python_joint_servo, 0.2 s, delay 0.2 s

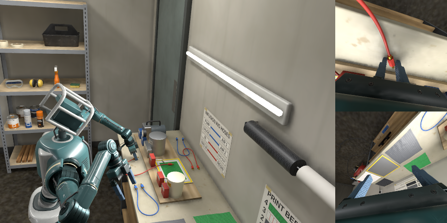R joints 157 78 -111 136 -78 112 -94, 306 -344 326, 39 -27 -88, 56 83 -1, 110. L joints 101 70 -124 104 74 -51 41, 483 387 15, 34 1 -94, -2 100 0, 24. Torso joints 384. Base. Camera 133 -1362 1137, 28 88 -39, 96 -28 7
right.servo_j([2.734, 1.366, -1.929, 2.376, -1.354, 1.953, -1.636])
right.gripper.move(0.110)
left.servo_j([1.761, 1.230, -2.158, 1.809, 1.284, -0.882, 0.721])
left.gripper.move(0.024)
torso.move(0.384)
base.move(0.000, 0.000, 0.000)

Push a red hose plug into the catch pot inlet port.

right.servo_j([2.733, 1.365, -1.930, 2.375, -1.355, 1.952, -1.636])
left.servo_j([1.746, 1.290, -2.163, 1.887, 1.144, -0.830, 0.811])
left.gripper.move(0.021)
